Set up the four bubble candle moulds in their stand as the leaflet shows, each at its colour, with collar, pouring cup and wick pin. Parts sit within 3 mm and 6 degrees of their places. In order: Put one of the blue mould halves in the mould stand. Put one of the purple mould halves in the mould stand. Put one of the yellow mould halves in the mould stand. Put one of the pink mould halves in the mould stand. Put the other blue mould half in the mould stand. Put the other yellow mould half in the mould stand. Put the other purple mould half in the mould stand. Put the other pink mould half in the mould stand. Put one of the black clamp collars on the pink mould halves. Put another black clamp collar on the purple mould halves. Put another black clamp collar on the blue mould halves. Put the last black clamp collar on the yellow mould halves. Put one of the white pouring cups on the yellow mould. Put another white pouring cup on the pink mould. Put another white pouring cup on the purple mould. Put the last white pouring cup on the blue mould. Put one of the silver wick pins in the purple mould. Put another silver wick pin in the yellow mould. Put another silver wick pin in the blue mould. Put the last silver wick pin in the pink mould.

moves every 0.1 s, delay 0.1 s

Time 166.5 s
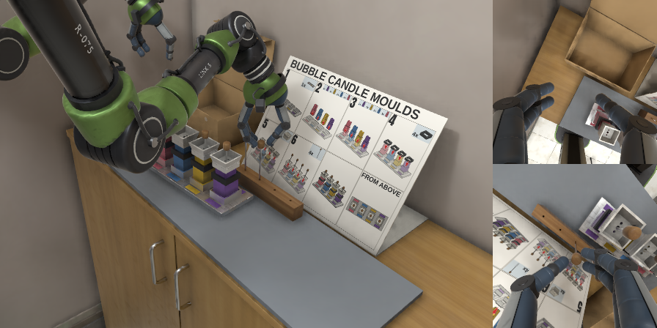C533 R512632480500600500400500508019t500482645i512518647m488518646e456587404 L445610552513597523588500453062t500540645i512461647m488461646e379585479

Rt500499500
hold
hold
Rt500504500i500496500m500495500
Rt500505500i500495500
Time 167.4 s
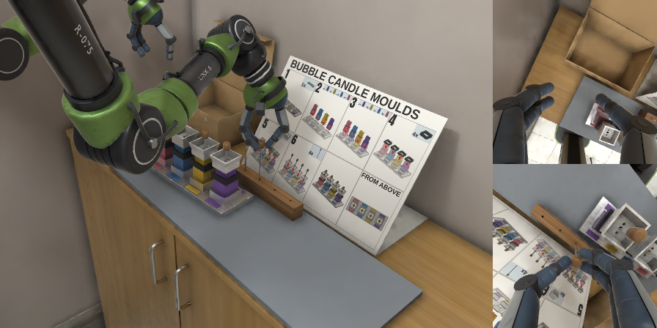C533 R512633479500600500400500508010t500486646i512513647m488513647e456588404 L445610552513597523588500453062t500540645i512461647m488461646e379585479

Rt500503499i500498499m500497499
R499495499t500508497i500494498m500493498
R499488499t500514494i500489496m500488496
R499474499t500519490i500484493m500484493
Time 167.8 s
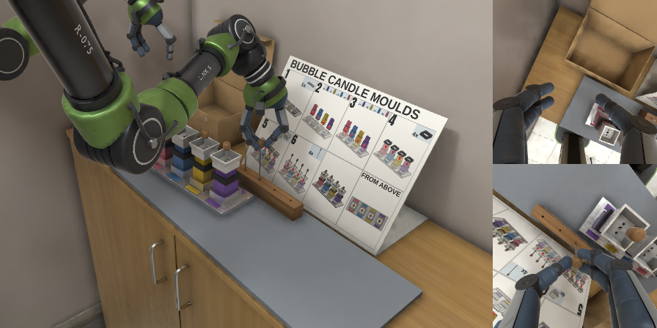C533 R512632479500600500400500508005t500489644i512511646m488511646e456588404 L445610552513597523588500453062t500540645i512461647m488461646e379585479

R498462500500499500500t500517491i500486494m500486494
R492457502500495500500t500515493i500487495m500488495
R482458506500490500500t500513494i500488495m500490496
R467462511500482501500
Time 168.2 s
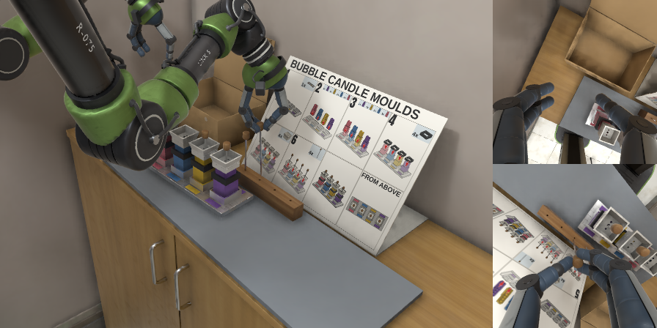C533 R511621480500600500400500505002t500490644i512511646m488509646e457587405 L445610552513597523588500453062t500540645i512461647m488461646e379585479

R454464516499475501500t500512495
R443464520499468502500i500489495m500491496
R436463522499465502500
R434462523500463502500t500511495i500489496
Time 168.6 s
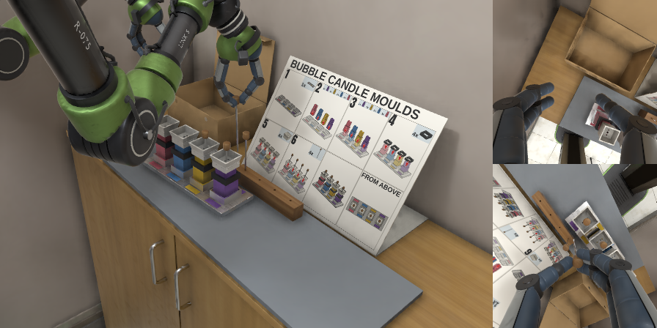C533 R496608486499600499403499475003t500490644i512511646m488509646e453587407 L445610552513597523588500453062t500540645i512461647m488461646e379585479

R435464522500464502500
R443471519500468502500i500490496
R454481516499474501500m500492497
R469500510499482501500
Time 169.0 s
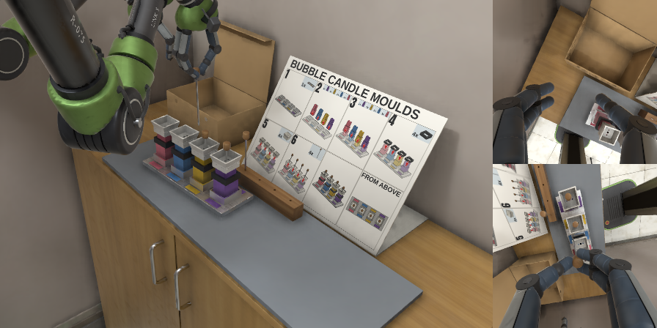C533 R475597495498600498421497439003t500490644i512511646m488509646e448586411 L445610552513597523588500453062t500540645i512461647m488461646e379585479

R482516505500490501500t500510496
R492522501
R498519499
Rt500509496
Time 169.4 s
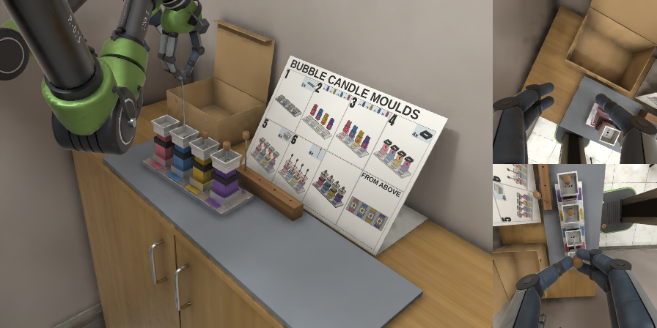C533 R468601497498600497429496430003t500490644i512511646m488509646e446586411 L445610552513597523588500453062t500540645i512461647m488461646e379585479

Ri500491496
R500501499
R500500499500499500500
hold
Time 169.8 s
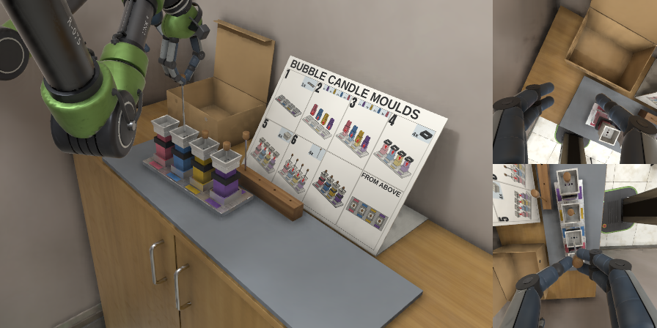C533 R469603497497600497429496430003t500490644i512511646m488509646e446586410 L445610552513597523588500453062t500540645i512461647m488461646e379585479

hold
hold
R500500499499500500500
R499501500498500501500
R499504500
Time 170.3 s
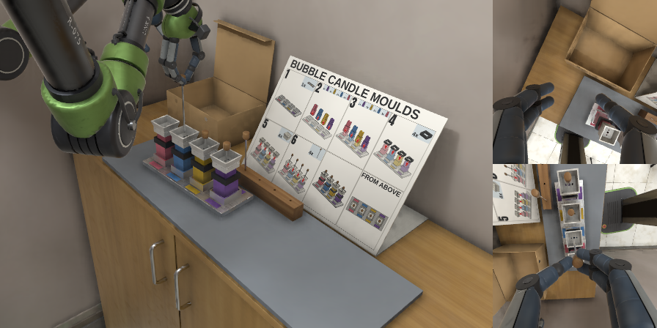C533 R469603497497600496429496429003t500490644i512511646m488509646e446586410 L445610552513597523588500453062t500540645i512461647m488461646e379585479

R500507499
R500509499
R500510498
R500507498
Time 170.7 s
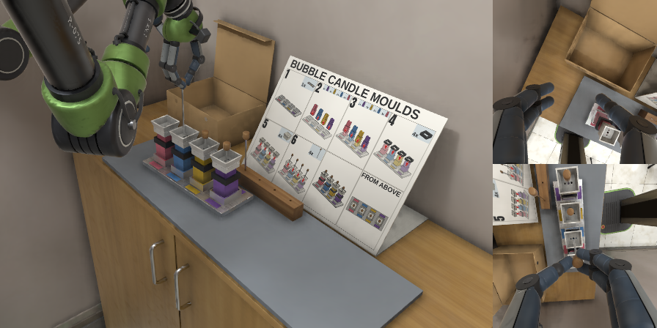C533 R468606498497600495429494429003t500490644i512511646m488509646e446586410 L445610552513597523588500453062t500540645i512461647m488461646e379585479

R500505498
hold
hold
hold
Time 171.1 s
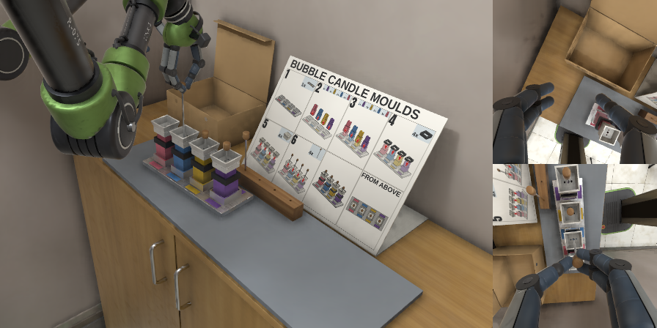C533 R468608497497600495429494429003t500490644i512511646m488509646e446587409 L445610552513597523588500453062t500540645i512461647m488461646e379585479

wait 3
R500499498
R500499497
hold
R500499498
hold
Rt500508497m500493497
hold
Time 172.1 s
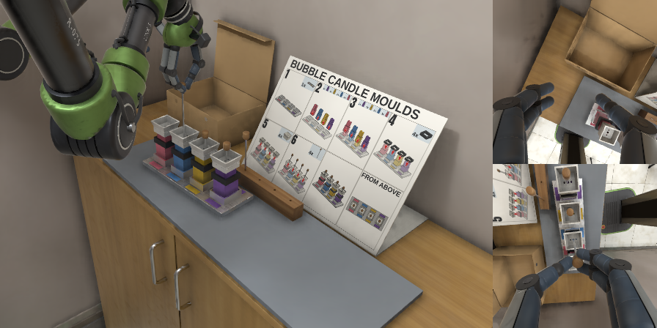C533 R469608497497600495429494429003t500490644i512511646m488509646e446587409 L445610552513597523588500453062t500540645i512461647m488461646e379585479

R500501499
R500505499499500500500
R500513499
R500522499499500499500
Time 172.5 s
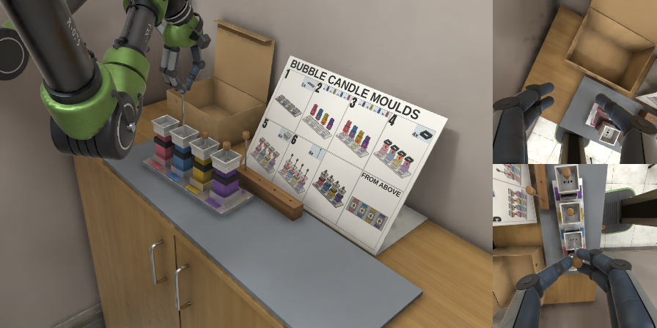C533 R469609497497600495429494429003t500489644i512510646m488509646e446587409 L445610552513597523588500453062t500540645i512461647m488461646e379585479

R500531499
R500535499
R499537499
R499536498
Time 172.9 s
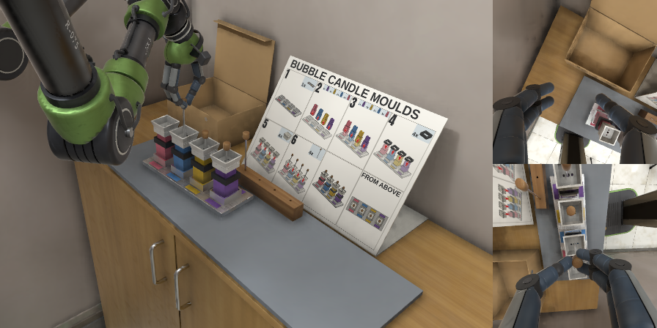C533 R469619498497600494429494429003t500489644i512510646m488509646e445588407 L445610552513597523588500453062t500540645i512461647m488461646e379585479

R500532498
R500523499
R500514499
hold
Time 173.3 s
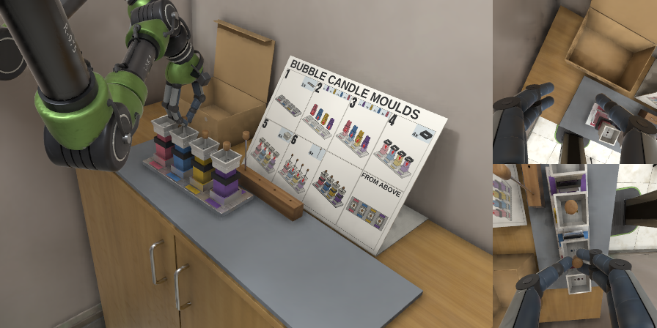C533 R469629498497600494429494429003t500489644i512510646m488509646e445589404 L445610552513597523588500453062t500540645i512461647m488461646e379585479

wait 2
Rt500506498i500493498m500495498
R500499498t500502499i500498499m500498499
Rt500499500i500501500m500501500
R500498499t500498500i500502500m500502500
